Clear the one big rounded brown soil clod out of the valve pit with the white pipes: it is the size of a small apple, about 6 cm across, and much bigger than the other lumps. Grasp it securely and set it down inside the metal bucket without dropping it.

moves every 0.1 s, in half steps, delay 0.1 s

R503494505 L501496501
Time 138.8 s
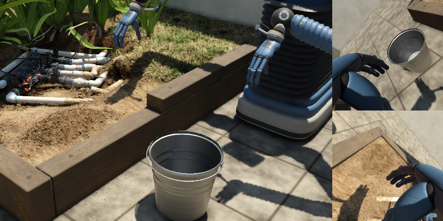C529 R459658707500600500438500421116t515473639i523611642m506611642r489611637e509555833 L594651599500600500562500579116t515527639i523389642m506389642r489389637e721625572

R505504507e503528505 L501506501e496552526
R505524507e499538501 L503526503e488632564
R506542505501500499500e494536492 L503548505501500499500e478688593
R504538501e491524486 L501544501e464692602
R500514500e495514490 L500518497e456660600
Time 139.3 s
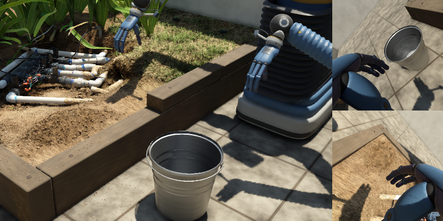C529 R460666708501600501438501421116t515473639i523611642m506611642r489612637e508559832 L594659599501600501562498579116t515527639i523389642m506389642r489388637e718657589

R499492499497500503500e500516500 L501496496e455614594
R500484500e503520506 L500486497496500502500e470560562
Re502526507
L503500500
R503500500
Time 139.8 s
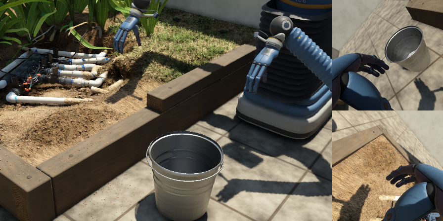C529 R460665707500600500438500421116t515473639i523611642m506611642r489612637e509558832 L594658599500600500562500579116t515527639i523389642m506389642r489388637e712671601

R503498500
L501498501
Rr500492501
Rr499460496
Ri501500500r500427466
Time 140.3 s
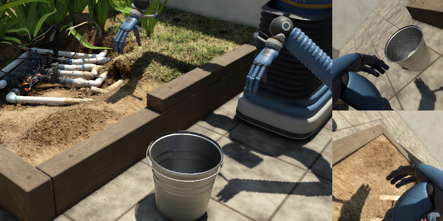C529 R460666707500600500438500421116t515473639i523611642m506611642r489595638e509558832 L594659599500600500562500579116t515527639i523389642m506389642r489388637e712672601

R501496501r502436445
Rr501469443
Rr502494468
hold
hold
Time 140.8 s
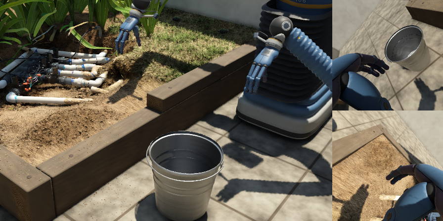C529 R460666707500600500438500421116t515473639i524611642m506611642r491532572e509558832 L594659599500600500562500579116t515527639i523389642m506389642r489388637e712672601

R484502515500510500500t500503501i500497500m500497500r500500499
R462510527500520500500t500506502i500494500m500493500
R445516537499528499500t500509502i500491500m500491500
R437522540499534499500t500510502i500490500m500490500
R430526544499536501500t500510503i500490500m500490500
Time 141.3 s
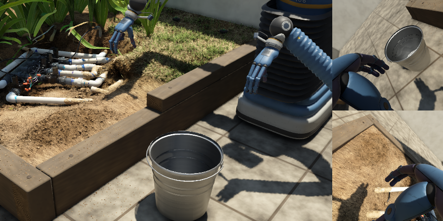C529 R449670714501600499425500434104t515482641i524600642m506601642r491532571e509561832 L594659599500600500562500579116t515527639i523389642m506389642r489388637e712672601

R429530546499538501500t500509502i500490500m500489500
R428532543499538499500t500509500i500490500m500489500
R430534542499538499500i500495500m500495500
R428536540499538501500t500501498i500495500m500495500
R428538540499538501500t500502500
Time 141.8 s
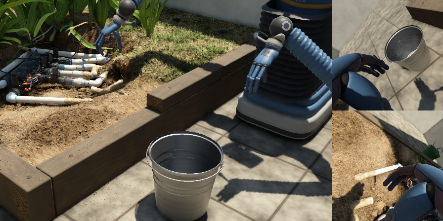C529 R432678724502600497408501460079t515494643i524588642m506588642r491532571e509573833 L594659599500600500562500579116t515527639i523389642m506389642r489388637e712672601

R430542539499538501500t500502497i500497500
R430542536499538501500t500503498
R431546532499538501500t500502500
R429550530499538501500i500499500m500499500
R431556529499538501500t500505502i500497500m500497500r500500498
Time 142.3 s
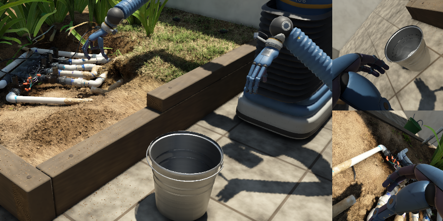C529 R411692734501600494400501498074t515495642i524585642m506585642r491532571e512604829 L594659599500600500562500579116t515527639i523389642m506389642r489388637e712672601

R433560526499538501500t500503500i500501500m501500500r500499500
R440564521500534503500t500503501i500499500m500499500r500499500
R448566515500528503500t500500499i500501500m500502500r500500501e498582434
R462564509500522503500m500501500e500566441
R476558505500516503500i500501500
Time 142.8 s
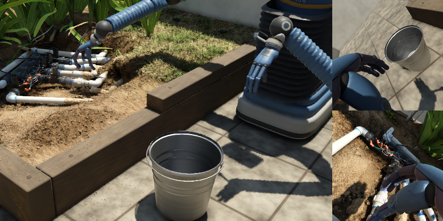C529 R396711739499600493403501526070t515499643i524584642m506585642r491531570e512625815 L594659599500600500562500579116t515527639i523389642m506389642r489388637e712672601

R489546501500508503500
R496536499500504503500
R501520499
hold
hold
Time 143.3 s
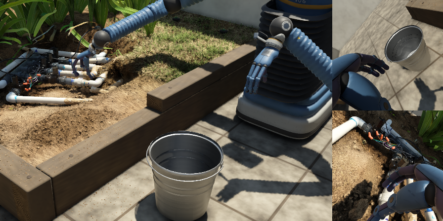C529 R394719739498600493405500530070t515500643i524585642m506585642r491531571e513632810 L594659599500600500562500579116t515527639i523389642m506389642r489388637e712672601

R500496500
hold
hold
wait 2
R501490501
R501488501
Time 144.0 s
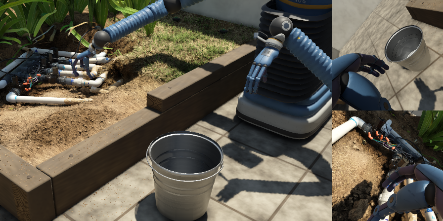C529 R394719739498600493405500530070t515500643i524585642m506585642r491531571e513632809 L594659599500600500562500579116t515527639i523389642m506389642r489388637e712672601

R501490501
hold
hold
hold
R501512493507500498500
R501530484515500495500
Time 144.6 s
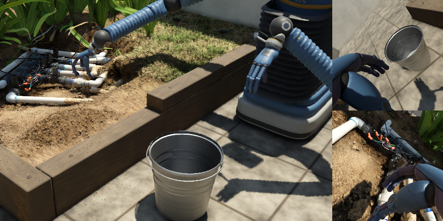C529 R394719739498600493405500530070t515500643i524585642m506585642r491531571e512632808 L594659599500600500562500579116t515527639i523389642m506389642r489388637e712672601

R502544480517500494500
R502542483514500497500
R504540487510500498500
R502536491506500500500
R503528497503500500500
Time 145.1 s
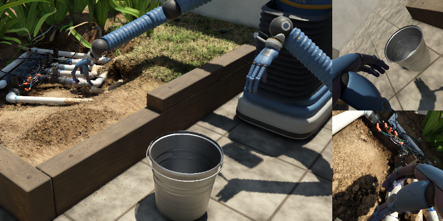C529 R395731736502600505405501530070t515500643i524585642m506585642r491531571e512640796 L594659599500600500562500579116t515527639i523389642m506389642r489388637e712672601

R503522497
R503516500
R504510498
R503504500
hold
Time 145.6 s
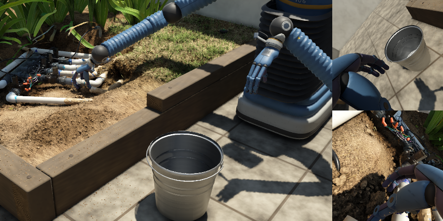C529 R395737735502600506405500530070t515500643i524585642m506585642r491531571e513642793 L594659599500600500562500579116t515527639i523389642m506389642r489388637e712672601

hold
hold
Rt499504501i500496500m500496500
Rt499505501i500495500m500495500
Rt500505501i500495500m500495500
Rt500504500i500495500m500495500
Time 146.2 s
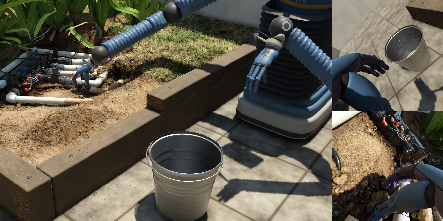C529 R395737735502600506405500530061t515504644i524580642m506580642r491531571e513642793 L594659599500600500562500579116t515527639i523389642m506389642r489388637e712672601

Rt500504500i500495500m500495500
Rt500504500i500495500m500495500
Rt500501500i500495500m500495500
Rt500499500i500495500m500501500
Ri500495500m500501500
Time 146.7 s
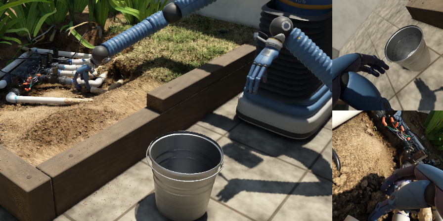C529 R395737735502600506405500530051t515508644i524572642m506575642r491531571e513642793 L594659599500600500562500579116t515527639i523389642m506389642r489388637e712672601

Rt500501500i500499500m500499500
Rt500506501i499498499m500496499r500500499
Rt500508501i499497499m500495499r500501497
Rr500500496
Ri500496499r500500496
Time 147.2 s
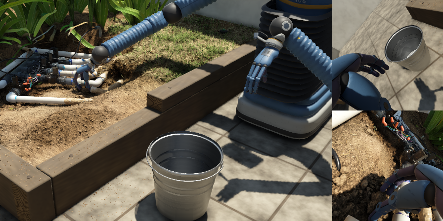C529 R395737735502600506405500530048t515509644i524571642m506575642r491532568e513642793 L594659599500600500562500579116t515527639i523389642m506389642r489388637e712672601

Rt500507501i500495499m500495499r500501496
Rt501508501i499494499m500494498r500501497
Rt501509501m500493498r500501497
Rt501510501i499494499r500501497
Rt500511501i499493498m500492498r500501497
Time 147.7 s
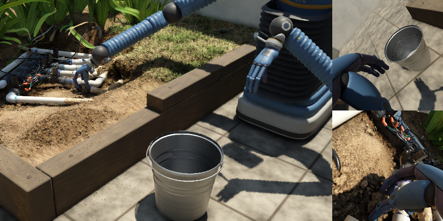C529 R395737735502600506405500530046t515511644i524570642m506574642r491533562e513642793 L594659599500600500562500579116t515527639i523389642m506389642r489388637e712672601

hold
Rr500501497
hold
hold
R500482500i499494499r499501499
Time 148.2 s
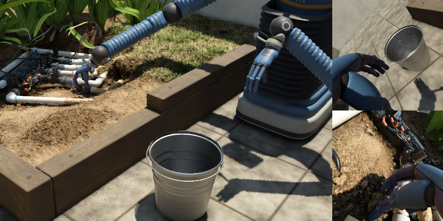C529 R395737735502600506405500530045t514511644i524570642m506574642r491535558e513642793 L594659599500600500562500579116t515527639i523389642m506389642r489388637e712672601

R499466501
R497446503e491478513
R497434500
R497418497
R501410490
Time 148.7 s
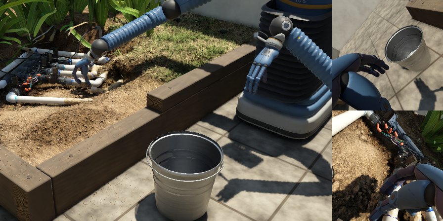C529 R394724735502600506405500530045t514511644i524569642m506574643r490535558e511636799 L594659599500600500562500579116t515527639i523389642m506389642r489388637e712672601

R506398478500498497500
R513392465498498496500
R519392455498498496500e485470502
R524400446498498496500e484474494
R528408436498496496500
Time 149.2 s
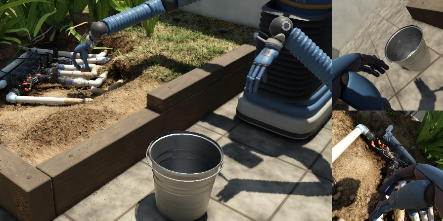C529 R398698725504600505404503528045t514511644i524569642m506574643r490535558e507627803 L594659599500600500562500579116t515527639i523389642m506389642r489388637e712672601

R532414426498496496500
R537424420498498496500
R540432415498498496500
R544444410498496496500
R545452406498496496500e489514441
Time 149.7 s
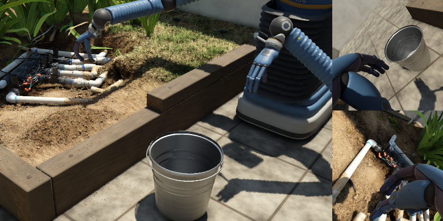C529 R408681704507600504403506525045t514511644i524569642m506574643r490535558e504627794 L594659599500600500562500579116t515527639i523389642m506389642r489388637e712672601

R548460403498498496500e490516434
R549464404498498496500e494518430
R553470403498496496500e497522427
R553474403498496496500e498522425
R556484402500498494500e499524424
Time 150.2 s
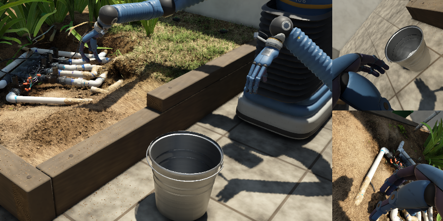C529 R421673678511599503403510523045t514511644i524569642m506574643r490535558e503631778 L594659599500600500562500579116t515527639i523389642m506389642r489388637e712672601

R558482404498498496500e502522423
R561482404498496496500e505520423
R562484405498496496500e508518423
R565490408498498496500e511520423
R566492409498498496500e513520423
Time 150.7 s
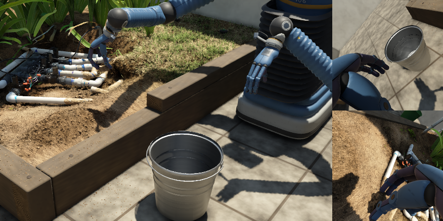C529 R437670653515599502403514520045t514511644i524569642m506574643r490535558e504635759 L594659599500600500562500579116t515527639i523389642m506389642r489388637e712672601

R568492410e513518423
R569492412500496497500e515516424
R572494412498496496500e518516424
R574494413498498496500e520516424
R577496416498498496500e525514425
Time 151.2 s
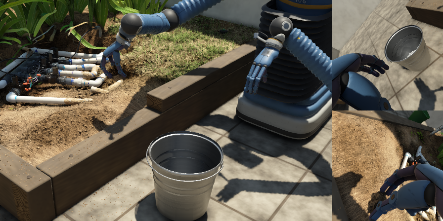C529 R455670630518598501403517518045t514511644i524569642m506574643r490535558e507639740 L594659599500600500562500579116t515527639i523389642m506389642r489388637e712672601

R578498417498496496500e526514427
R577496418e528512425
R578502420498498496500e530514425
R581502420498498496500e532514426
R581500423498498496500e533510428
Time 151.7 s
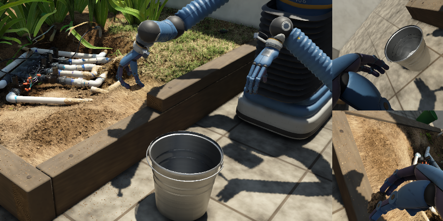C529 R476671608522598501403521515045t514511644i524569642m506574643r490535558e514642722 L594659599500600500562500579116t515527639i523389642m506389642r489388637e711672601

R583504424500498497500
R583508424500496497500
R583512424498496496500
R583514427e543508431
R583516427499498499500e544504434
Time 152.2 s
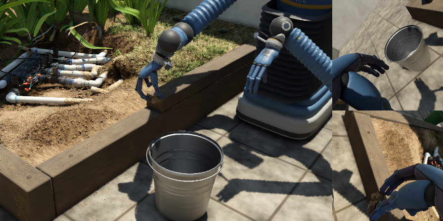C529 R498674588525597501404524513045t514511644i524569642m506574643r490535558e525645705 L594659599500600500562500579116t515527639i523389642m506389642r489388637e711672601

R584518428499498499500t501510501i499495499m500491497e548504435
R583526430498498496500e554508435
R582530431e541496440
R576534437499498499500e519476450
R568532443499498499500e513470455
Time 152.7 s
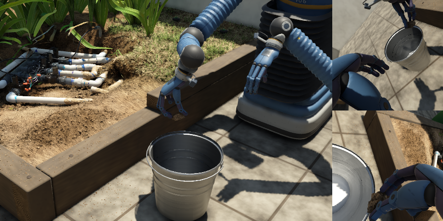C529 R519682570527596501404526511045t515511644i524569642m506574643r490535558e534643689 L594659599500600500562500579116t515527639i523389642m506389642r489388637e711672601

R559532453e525484458
R551534462
R540532468499500499500
R530524476
R518512486
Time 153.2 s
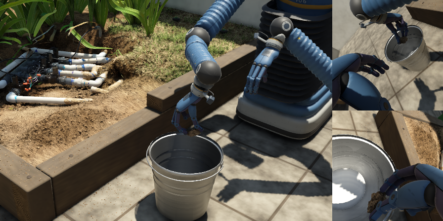C529 R531691559528596501404527510045t515511644i524569642m506574643r490535558e541642681 L594659598500600500562500579116t515527639i523389642m506389642r489388637e711672601

R506502497
hold
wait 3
R499498501
hold
hold
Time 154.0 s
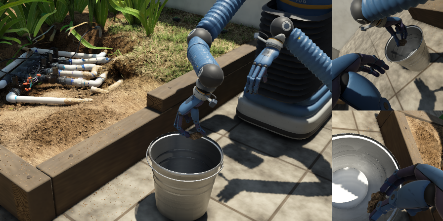C529 R532692559528596501404527510045t515511644i524569642m506574643r490535558e542642681 L594659598500600500562500579116t515527639i523389642m506389642r489388637e712672601

hold
R499522501498500496500
R497552500500500492500
R497582500499500489500
R497592500497500486500e524518495
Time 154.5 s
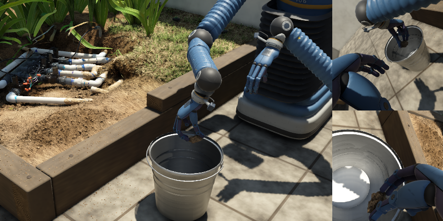C529 R532700559531595501406531510045t515511644i524569642m506574643r490535558e545645680 L594659599500600500562500579116t515527639i523389642m506389642r489388637e712672601

R497602503498500485500e527518494
R496600504497500486500t499509501i500496499e529516489
R500598506498500487500e535516486
R500590506497500492500e536510481
R502584504497500494500e536506478
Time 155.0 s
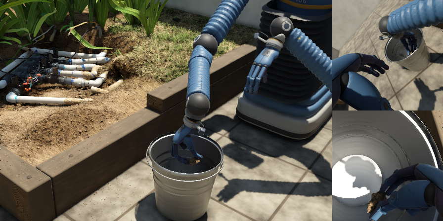C529 R532727559543590500410543510045t514511644i524569642m506574643r490535558e551649679 L594659598500600500562500579116t515527639i523389642m506389642r489388637e712672601

R500576506
R502568507499500499500
R502562507t501509502
R504552504
R503548506e532480462
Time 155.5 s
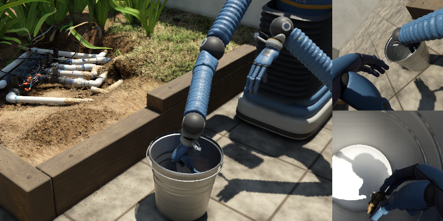C529 R533747560546589499412546509045t514511644i524569642m506574643r490535558e559650674 L594659598500600500562500579116t515527639i523389642m506389642r489388637e712672601

R503542506e528474458
R499532504e529470456
R502526504e536472454
R502518504e540472453
R500510506e542470454
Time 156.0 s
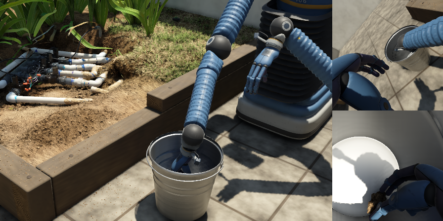C529 R533758560546589499411546509045t514511645i524569642m506574643r490535558e565644665 L594659598500600500562500579116t515527639i523389642m506389642r489388637e712672601

R503506506500500500500t502510501i499497500e542472457
Re531482469
hold
hold
hold
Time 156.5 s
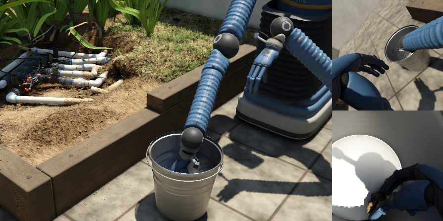C529 R533760560546589499412546509045t515511645i524569642m506574643r490535558e570640660 L594659599500600500562500579116t515527639i523389642m506389642r489388637e711672601

R505494510t500507500m501494497
Rt500502500i500499500m500498499
Rt500500501i500501500m500501500
Rt500500501
R502494507t500499500i500501500m500501500
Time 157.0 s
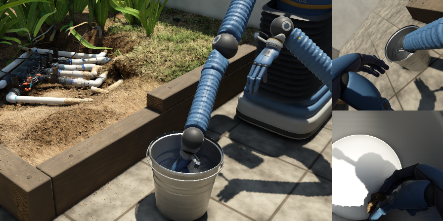C529 R533760560545589499411545509046t515511645i524570642m506574642r490535558e569641661 L594659599500600500562500579116t515527639i523389642m506389642r489388637e712672601

Rt500496499i500504500m500503500r500499503
Rt500492498i500510500m500506500r501497507
Rt500490498i500512500m500508500r501496508
Rr501498508
Rr500499505
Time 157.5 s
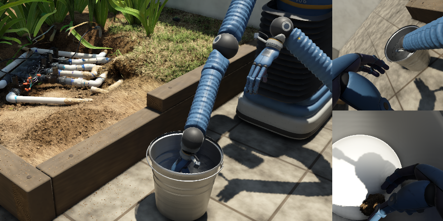C529 R533760560546589499411545509065t515501643i524581642m506582643r491532565e569641661 L594659599500600500562500579116t515527639i523389642m506389642r489388637e712672601

Rt500499500r500500503
Rr500500502
hold
hold
R502492507m501500500
R500480506e476512521
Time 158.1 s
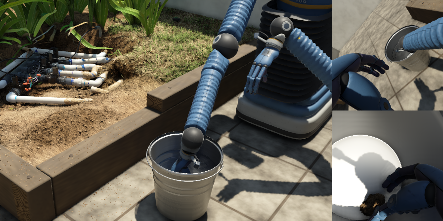C529 R533760560546589499411545509069t515499643i524583642m506583642r491531570e569641661 L594659599500600500562500579116t515527639i523389642m506389642r489388637e711672601

R502462504e448522545
R499440507e436518553 L499494501500500500500
R501416499
R499404499500500500500
R500398497
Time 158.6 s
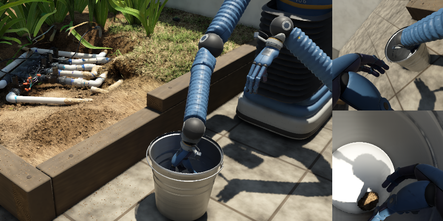C529 R533744560545589499411545509069t515499643i524583642m507583642r491531570e552645675 L594658598500600500562500579116t515527639i523389642m506389642r489388637e711672601

R498392496500500500500
R498390496501500501500e462476512
R500390497502500504500e465472506 L501498501
R500390497502500507500e469472504
R503390497500500508500e473472500
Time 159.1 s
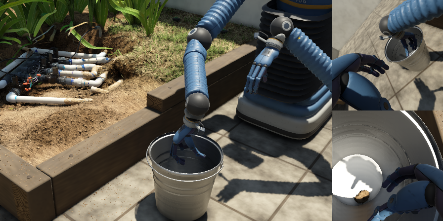C529 R532717559541591499409541510069t515499643i524583642m507583642r491531570e540640681 L594659598500600500562500579116t515527639i523389642m506389642r489388637e712672601

R501390499502500510500e476468497
R503394500502498513500e480468492 L499496501
R501402499502500513500e484468491
R503412500502500510500e488470489
R503420500502500510500
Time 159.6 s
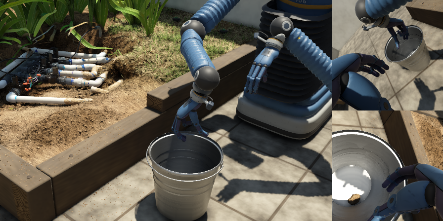C529 R532691558531595500405531510069t515499643i524583642m507583642r491531570e533632681 L594659598500600500562500579116t515527639i523389642m506389642r489388637e711672601

R503432500502500510500
R501448501502500507500
R501468501
R500486503
hold
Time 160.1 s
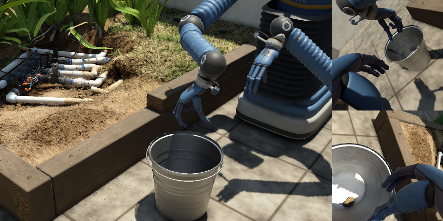C529 R532680558526597501404526511069t515499643i524583642m507583642r491531570e531628680 L594659598500600500562500579116t515527639i523389642m506389642r489388637e711672601

hold
hold
hold
hold
hold
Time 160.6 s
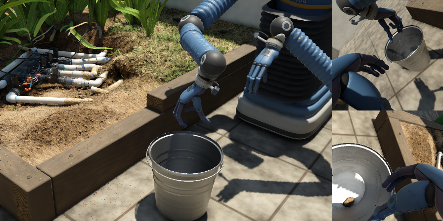C529 R532680558526597501404526511069t515499643i524583642m507583642r491531570e531628680 L594659598500600500562500579116t515527639i523389642m506389642r489388637e711672601

hold
hold
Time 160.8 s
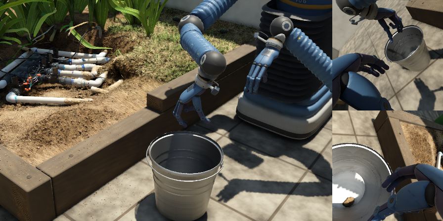C529 R532680558526597501404526511069t515499643i524583642m507583642r491531570e531628680 L594659598500600500562500579116t515527639i523389642m506389642r489388637e711672601

hold
R500496500
done
